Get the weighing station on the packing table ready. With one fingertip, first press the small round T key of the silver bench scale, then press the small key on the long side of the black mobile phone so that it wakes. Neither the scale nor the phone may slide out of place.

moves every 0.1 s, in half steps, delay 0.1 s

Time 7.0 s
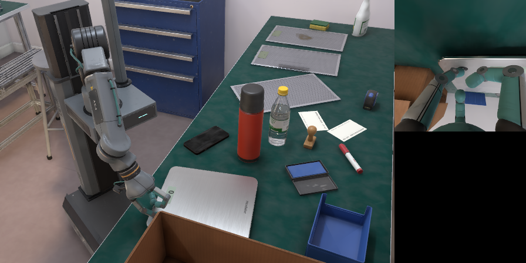C537 R463719441544586475573483567010t500501646i516510609m483509608e418611511

Rt500497502
Rt500495503
hold
Rt500494504
R502508504t500493504
R502500507t500492505
R501488514
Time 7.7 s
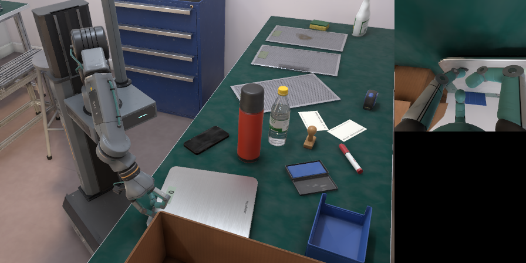C537 R463720441544586475573483567012t500503645i516510609m483509608e418612511

R505474535504504498500t500491505
R507460560507510498500
R511454593512520495500
R515456619516528493500t500501499
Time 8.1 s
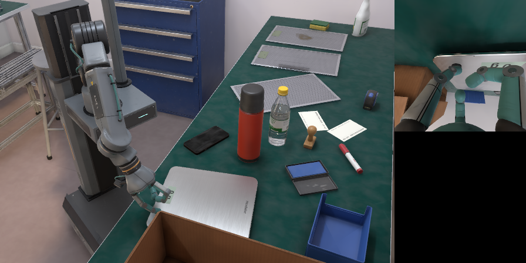C537 R463716446544586475574481564013t500495649i516510609m483509608e418608514

R520464639522536489500t500505498
R524472647523538488500t500505497
R525480651525540489500
R528484654525540489500
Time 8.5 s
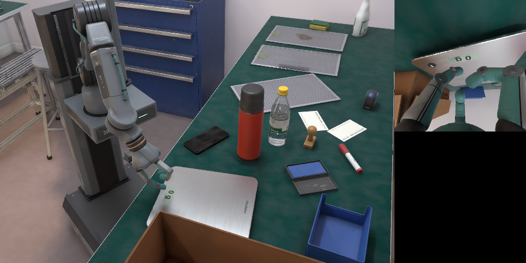C537 R467711466544587476583471548010t500499647i516510609m483509608e419597526

R531488653526540490500
R533490652526540488500
R535494652526540488500
R537494650526540488500
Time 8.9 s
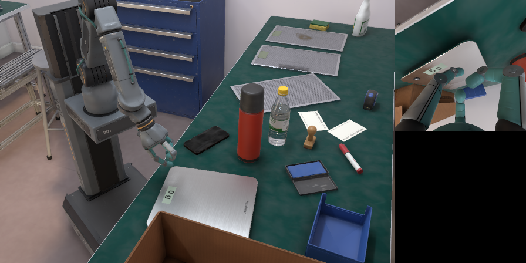C537 R472709489544587478589461525010t500500647i516510609m483509608e421589539

R539496650525540489500
R542498649525542489500
R545500649525542489500
R546500648526542488500
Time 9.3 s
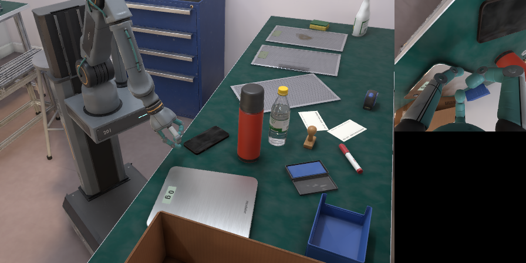C537 R478708512545587479589454500010t500500647i516510609m483509608e425584551

R548502646527542489500
R549504645526540488500
R552508644526540488500
R553512640526540488500
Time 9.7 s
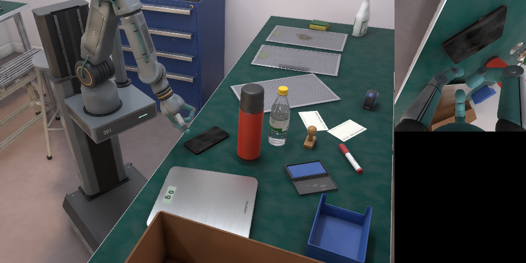C537 R486708534545587481583451475010t500500647i516510609m483509608e429582562

R547514628525538489500
R540518611520534491500
R529516584516526493500
R518514559512518495500
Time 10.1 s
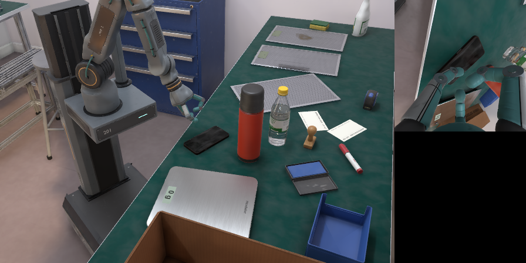C537 R493711554546587482574451454010t500500647i516510609m483509608e436582572

R510508535
hold
hold
hold
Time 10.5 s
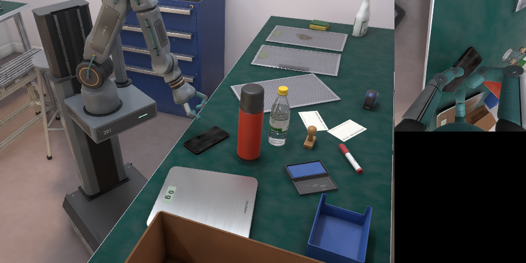C537 R495712560547587483570452448010t500500647i516510609m483509608e439584576

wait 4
R498498496
hold
hold
hold
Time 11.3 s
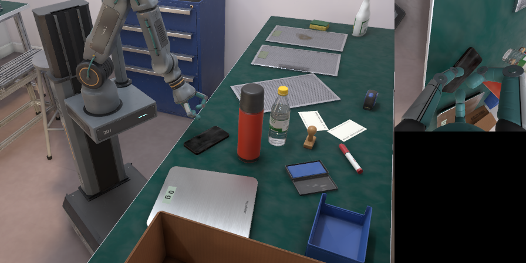C537 R495712559547587483570452447010t500500647i516510609m483509608e439584576

hold
R500508500
R501518498
R504536495
R506550492
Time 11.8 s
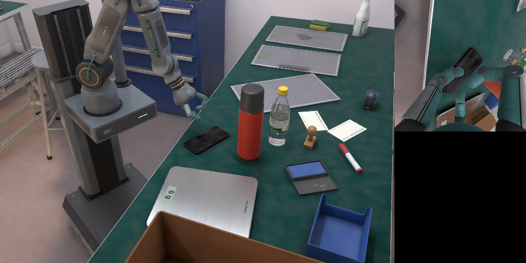C537 R495713559547587483570452447010t500500647i516510609m483509608e441584576

R507556488
R510552485
R511540483
R514528483
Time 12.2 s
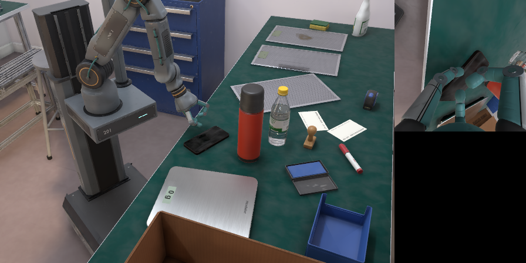C537 R497722558547587483570452447010t500500647i516510609m483509608e449590573

R514520483
R511516483
R507510488
hold
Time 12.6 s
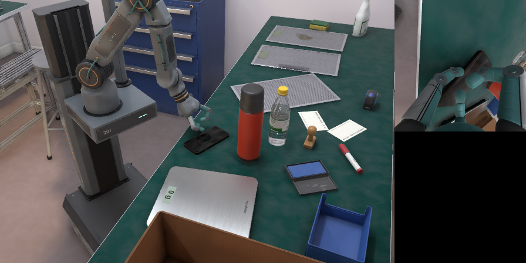C537 R499725555547587483570452447010t500500646i516510609m483509608e453594570

hold
hold
R495496503
R488490511t500500501
R478472523
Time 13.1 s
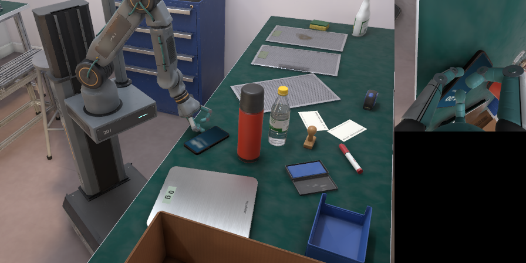C537 R499726555547587483570452447010t500500646i516510609m483509608e454594570

R472452531
R468422536
R470400533
R477394525t500500499
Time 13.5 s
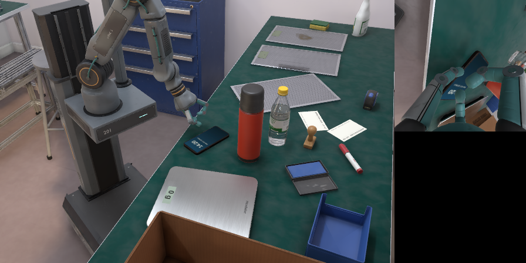C537 R496720559547587483570452447010t500500647i516510609m483509608e448589574

R484400516
R491420508
R496442505
hold
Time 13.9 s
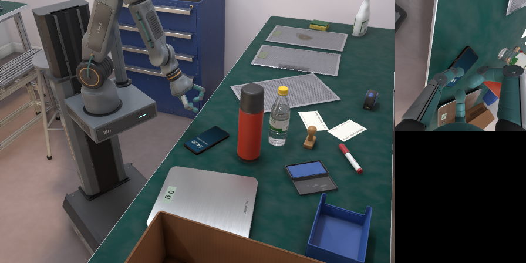C537 R493705562547587483570452447010t500500646i516510609m483509608e431579579

R499484502
hold
hold
hold
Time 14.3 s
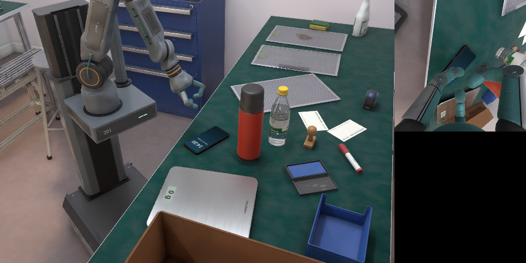C537 R493701562547587483570452448010t500500646i516510609m483509608e426578580

hold
Rt500496502i501500504m499501504
Rt500476508i509505521m492505522
Rt500448508i529517537m471517537
Rt500430500i544525534m457525534
Ri546526518m454526518
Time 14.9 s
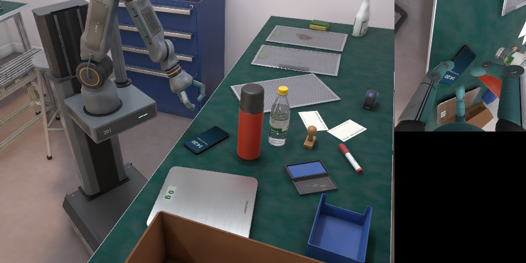C537 R493701562547587483570452447056t500466655i532518638m468518637e426577580

Rt500469493i530517503
Rt500485495i515508498
Rt500492497m496503499
Ri502501499
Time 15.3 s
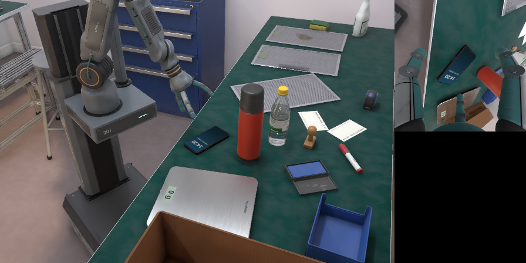C537 R493701562547587483570452447142t500421648i570540647m430540647e426578580

hold
hold
hold
hold
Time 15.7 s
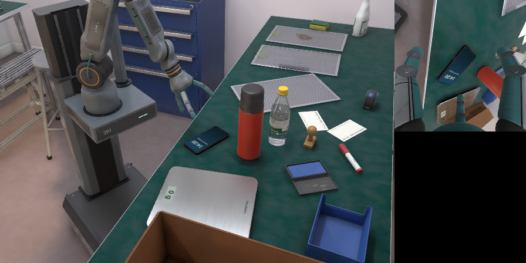C537 R493701562547587483570452447142t500418647i571541646m429541647e426578580

hold
hold
hold
hold
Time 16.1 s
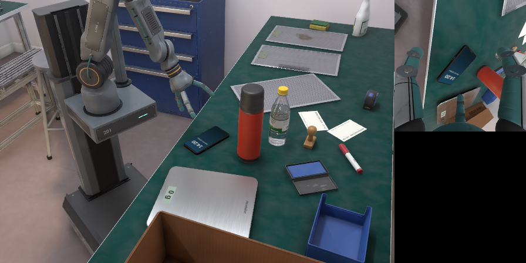C537 R493701562547587483570452447142t500418647i571541646m429541647e426578580

hold
hold
hold
hold
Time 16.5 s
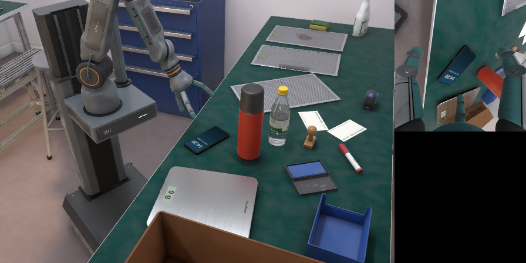C537 R493701562547587483570452447142t500418647i571541646m429541647e426578580

done
